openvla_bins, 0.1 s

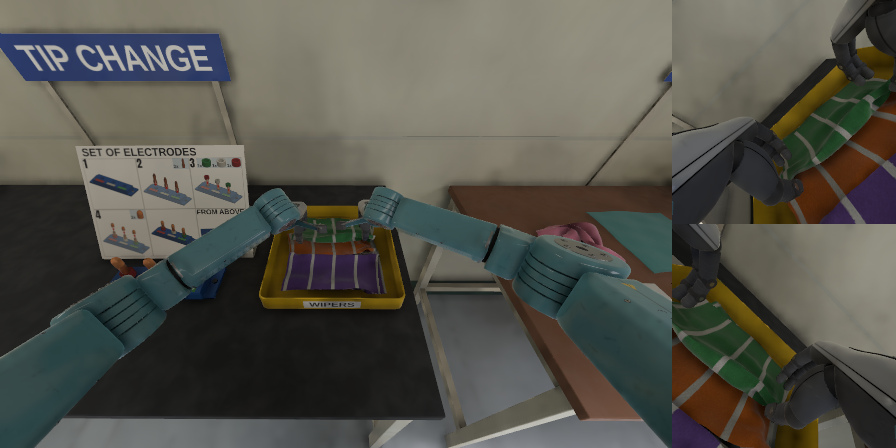R 80 18 692, 0 66 75, 0 -75 66, 31, tips 15 24 125, 21 70 126, 4 70 125. L -97 25 677, 0 66 75, 0 75 -66, 31, tips 15 -24 124, 21 -70 125, 4 -70 125. Base. Head 0 43. Camera 535, 0 -73 -68

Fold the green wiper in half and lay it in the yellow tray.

128 131 124 119 128 128 84 128 128 128 128 128 128 128 128 128 128 130 125 118 128 128 84 128 128 128 128 128 128 128 128 128 128 128 128 128 128
